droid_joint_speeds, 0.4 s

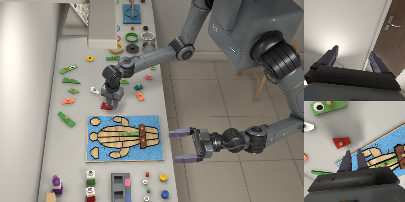R joints 7 -1 -1 83 -17 -91 -31, 468 -215 65, -1 1 -100, -74 67 1, 21. L joints -36 14 22 137 -25 -7 29, 428 296 399, 97 -26 -3, 26 97 0, 94. Torso joints 573. Base. Camera 875 893 1470, -32 -57 -75, -91 40 8

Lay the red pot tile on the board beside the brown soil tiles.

[0.11, 0.06, 0.18, -0.29, 0.17, 0.19, 0.15, 0.78, 0.00, 0.00, 0.00, 0.00, 0.00, 0.00, 0.00, 0.00, 0.000, 0.000, 0.000, 0.000]
